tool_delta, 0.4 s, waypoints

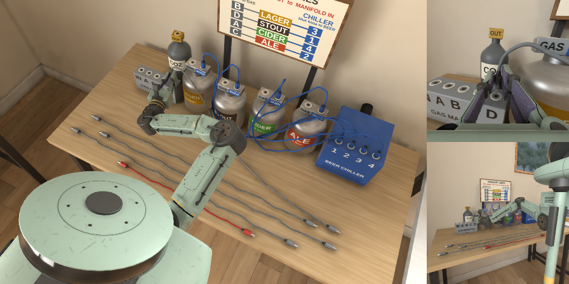R -166 1020 940, 27 0 96, 96 -8 -27, 16. Base. Camera 1950, 1 85 52, 100 -1 0

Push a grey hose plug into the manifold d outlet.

R483498500500498500484 B500500500
